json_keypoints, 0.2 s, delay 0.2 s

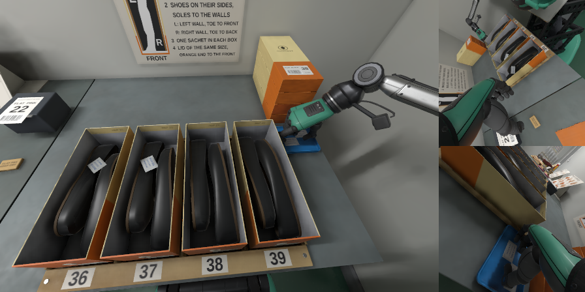R 474 -267 12, 6 -4 -100, -4 100 -4, 34, tips 15 13 109, 15 80 110, 6 43 74, -10 40 66, -22 39 59. L 364 468 260, 12 28 -95, -8 96 27, 63, tips 15 -7 124, 21 -86 126, 4 -86 125, -13 -86 122, -28 -89 109. Base. Head -5 41. Camera 176 -7 406, 60 -6 -80, -8 -100 2
{"right": {"points": [467.3, -261.9, 132.0, 475.5, -293.4, 13.4, 473.3, -239.8, 11.2], "thumb": [15.3, 12.9, 109.1], "index": [15.4, 79.8, 110.2], "middle": [6.3, 43.3, 74.1], "ring": [-9.7, 40.1, 65.7], "little": [-21.6, 39.4, 59.5]}, "left": {"points": [349.3, 434.4, 374.1, 360.8, 507.7, 270.9, 367.7, 427.5, 248.5], "thumb": [14.8, -7.2, 124.3], "index": [20.7, -85.8, 125.6], "middle": [4.3, -85.6, 125.3], "ring": [-12.6, -86.1, 121.8], "little": [-27.7, -88.9, 109.3]}, "base": [0.0, 0.0, 0.000], "head": [-0.080, 0.711]}

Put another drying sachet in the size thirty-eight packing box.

{"right": {"points": [472.0, -260.0, 121.4, 477.4, -287.3, 1.6, 474.9, -233.6, 1.3], "thumb": [15.3, 12.8, 109.1], "index": [14.8, 80.5, 110.2], "middle": [6.3, 43.3, 73.8], "ring": [-9.7, 40.0, 65.2], "little": [-21.5, 39.5, 59.5]}, "left": {"points": [349.1, 434.3, 374.2, 360.5, 507.7, 271.0, 367.5, 427.4, 248.6], "thumb": [15.0, -6.9, 124.3], "index": [20.7, -85.9, 125.6], "middle": [4.3, -85.7, 125.3], "ring": [-12.6, -86.2, 121.8], "little": [-28.1, -89.3, 109.5]}}
